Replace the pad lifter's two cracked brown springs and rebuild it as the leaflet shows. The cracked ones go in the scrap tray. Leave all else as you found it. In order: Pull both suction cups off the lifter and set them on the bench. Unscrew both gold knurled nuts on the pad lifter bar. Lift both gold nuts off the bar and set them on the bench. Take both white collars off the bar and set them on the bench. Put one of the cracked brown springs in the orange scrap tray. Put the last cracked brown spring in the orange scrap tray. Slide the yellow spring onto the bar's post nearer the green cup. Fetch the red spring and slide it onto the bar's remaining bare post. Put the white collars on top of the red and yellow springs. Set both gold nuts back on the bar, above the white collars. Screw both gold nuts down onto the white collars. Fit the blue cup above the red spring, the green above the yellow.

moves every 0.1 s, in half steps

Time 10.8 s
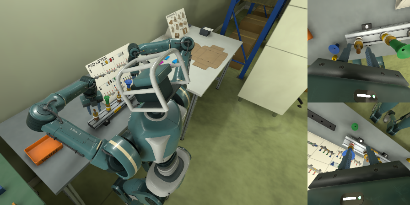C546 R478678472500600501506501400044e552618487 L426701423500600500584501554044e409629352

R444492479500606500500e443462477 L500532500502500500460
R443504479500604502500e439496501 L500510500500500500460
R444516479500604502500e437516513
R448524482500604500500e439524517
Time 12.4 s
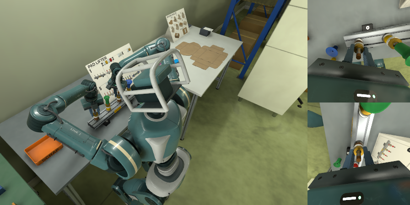C546 R455705463500600500402500521027e521624489 L426705422499600500584501554027e408630352

hold
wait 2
L498500500500454500500
R500500502500492500500 L498500500500406500500e512478502
R500498502500454500500 L498500500500388500500
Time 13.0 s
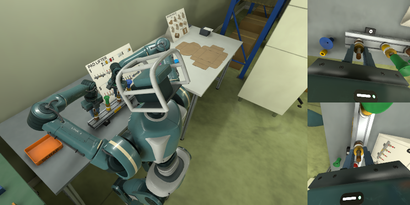C546 R455705463500600500401500516027e521624489 L426705422500600500554500584027e410628353

R500498502500410500500 L498500500500386500500
R500498502500390500500e504524515 L498500500500386500500e521470505
R500498502500388500500 L498500500500388500500
R500498502500388500500e504524515 L498500500500388500500
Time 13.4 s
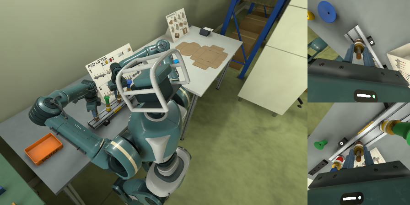C546 R455705463500600500420500440027e521628492 L426705422500600500474500596027e414622354

R500498502500388500500 L498500500500386500500
R500498502500388500500e502520510 L498500500500386500500e530466513
R500498502500388500500 L498500500500386500500
R500498502500390500500 L498500500498388500500e515486506
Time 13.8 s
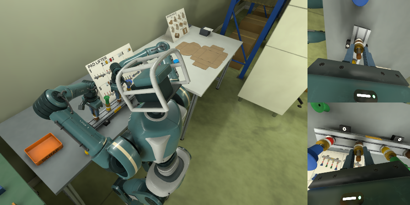C546 R455705463500600501480500402027e521633494 L426705422500600501416500554027e419615356

R500498502500388500500e502500500 L498500500498388500500e502500502
R500498502500388500500 L498500500498388500500e496504499
R500498502500388500500 L498500500498386500500e498502502
R500498502500390500500e500494498 L498500500498388500500e500500502
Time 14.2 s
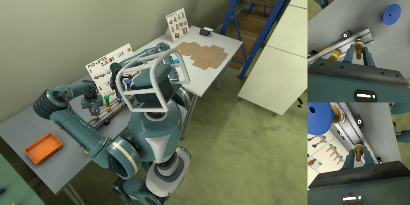C546 R455705463499600500567501426027e522634495 L426705422500600501407500464027e420615356

R499498504500390500500 L498500500498388500500e502498502
R499498504500388500500 L498500500498388500500e504498503
R499498504500388500500e501494496 L498500500498388500500e502500500
R499498504500390500500 L498500500498388500500e498502500
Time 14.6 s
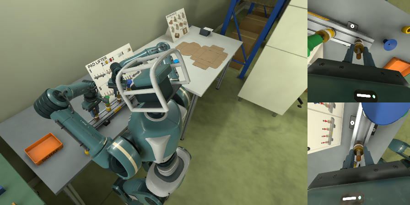C546 R455705463499600500600501500027e522634494 L426705423500600501464501407027e420615356

R499498504502390500500 L498500500498388500500e498502500
R499498504502388500500e498496498 L498500500498388500500e500500500
R499498504502388500500 L496500499498386500500e502500500
R499498504502390500500 L496500499498388500500
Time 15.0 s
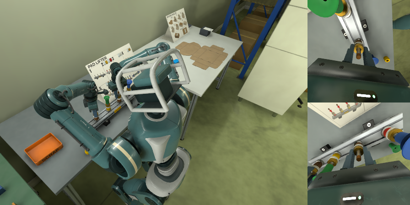C546 R455705463500600500567500574027e522634495 L426705423500600501545501411027e420615356

R499498504502388500500e499492496 L496500499498392500500
R497498504502388500500 L496500499498418502500
R497498504502394500500 L496500499498450502500
R497498504502424500500 L496500499498476500500
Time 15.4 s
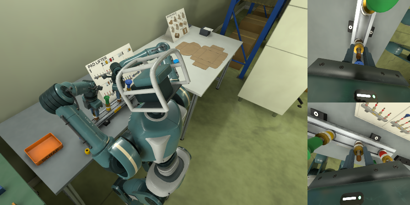C546 R455705463500600500495500600027e522634495 L426705423500600501583501444027e425611358

R497498504502458500500
R497498504502482500500
hold
hold
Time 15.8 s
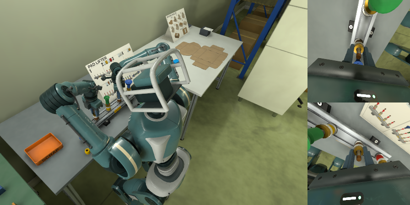C546 R455705463500600500482500598027e522635495 L426705423500600501584501446027e426610358

R498498502502500500510 L496500499498500500510
hold
hold
L502502500500500500500
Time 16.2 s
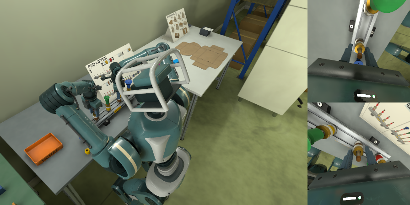C546 R454704463500600501482499598037e521634495 L425705423500600500584500446037e426610358

R502500500500508500500
R502500500500548500500e502498500
R500500500500590500500 L500500500500508500500
R500500500500608500500 L500500498500546500500
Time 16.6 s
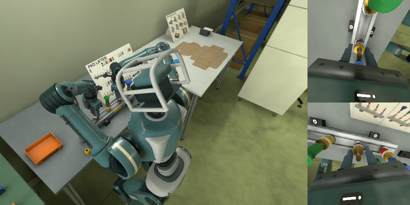C546 R455704463500600501526499596037e521633494 L426705423500600501580501440037e425610358

R500500500500610500500e501484492 L500500498500588500500
R500500500500610500500 L500500500500608500500
R498500500500612502500 L500500502500612500500
R500500500500612502500e500480490 L500500500500612500500
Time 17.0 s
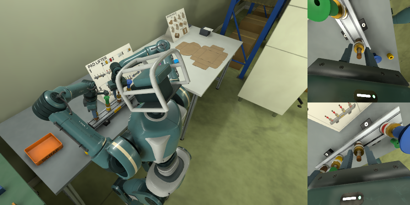C546 R454704464499600501589500546037e521629492 L426705423500600500514500401037e418617355

R500500500500612500500 L500500500500612500500
R500500500500612500500 L500500500500610500500
R500500500500612500500e498480488 L500500500502610500500
R500500500500610500500e500498498 L500500500502612500500
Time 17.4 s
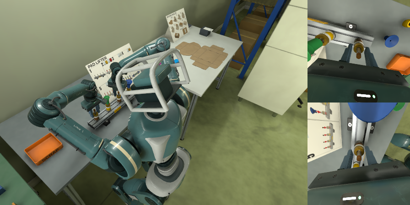C546 R455704464500600501594500465037e521624489 L426705423500600501436500423037e412623353

R500500500500612500500e500498500 L500500500500612500500
R500500500500612500500e502500500 L500500500500612500500
R500500500500612500500e502498500 L500500500500612500500
R500500500500612500500e502502502 L500500500500612500500
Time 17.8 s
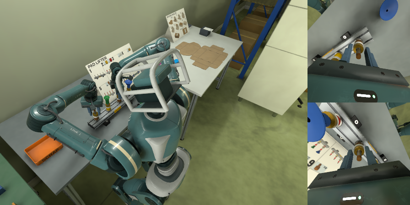C546 R455704464500600500536500407037e521624489 L426705423500600500400500496037e409630352

R500500500500610500500e502500500 L500500502500610500500
R500500500500610500500e500496498 L500500500500610500500
R500500500502612500500e500498500 L500500500500610500500
R500500500502612500500e500498500 L500500500500610500500
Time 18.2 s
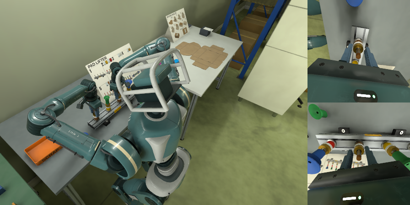C546 R455704464500600501456501410037e521624489 L426705423499600500429499571037e406635352

R500500500500612500500e502504502 L500500500500614500500
R500500500500610500500e500500500 L500500500500612500500
R500500500500610500500e502502502 L500500500500610500500
R500500498500612500500e500496498 L502500500500610500500
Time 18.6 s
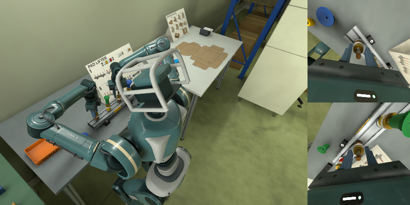C546 R455704464500600500404500472037e521624489 L426705423499600500505500600037e404639351

R500500500500612500500e500500500 L500500500500612500500
R500500500500612500500e500496498 L500500500500612500500
R500500500500606500500 L500500500500612500500
R500500500500572500500 L500502500500612500500e498510502
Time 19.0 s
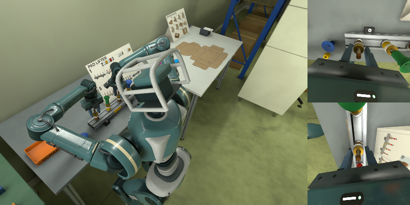C546 R455704464500600500412500548037e521623488 L426705423499600500577500563037e403643351

R500500500500538500500 L500500500500606500500
R500500500500516500500 L500500500500574500500
L500500500500538500500
L500500500500514500500
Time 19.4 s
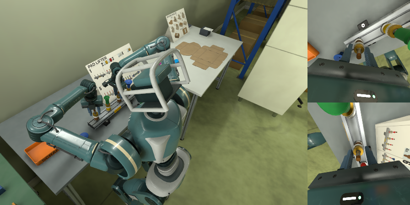C546 R454704463500600500418500557037e520621487 L426705422500600501598500522037e402645351

hold
hold
R500500500500500500463 L500500500500500500463
hold
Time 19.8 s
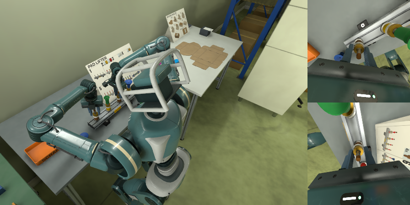C546 R455704463500600500418500557028e520621487 L426705423500600500598500521029e402645351

hold
hold
hold
hold
L498500500500452500500
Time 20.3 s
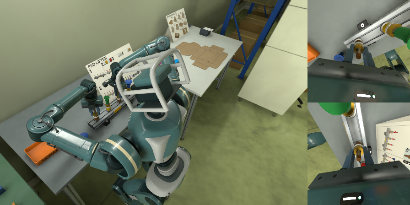C546 R455704463500600500418500557027e520621487 L426705423500600500597500524027e402645351

R500500502500492500500 L498500500500406500500
R500500502500452500500e502516512 L498500500500390500500
R500500502500412500500 L498500500500388500500
R500500502500394500500e504526517 L500500500498388500500e508478501
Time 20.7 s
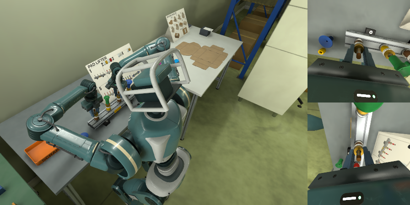C546 R455704463500600500402500517027e521623489 L426705422500600501548500587027e403643351

R498500502500388500500 L500500500498386500500
R500500502500388500500e504526515 L500500500500388500500
R500500502500388500500 L500500500500388500500
R500500502500388500500e502522512 L500500502500388500500e508478503
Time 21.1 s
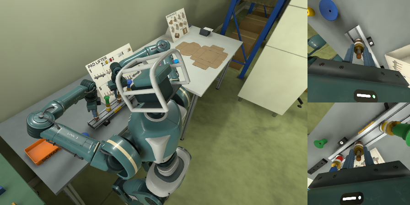C546 R455704463500600500421500438027e521629492 L426705422500600500467499595027e404638351

R500500502500388500500 L500500502500388500500
R500500502500388500500e500522510 L500500502500388500500
R500500502500388500500 L500500502500388500500
R500500502500388500500 L500500502500388500500e512474502
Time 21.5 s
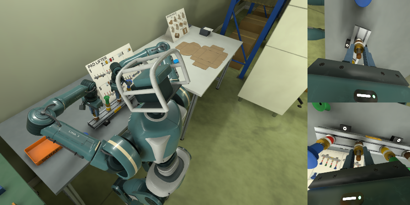C546 R455704463500600500493500400027e522633494 L426704422499600500408499539027e406634351

R500500502500388500500e500498500 L498500502500388500500
R500500502500390500500 L498500502500390500500
R500500502500390500500 L498500502500390500500
R500500502500390500500e500498498 L498500502500388500500e517474505
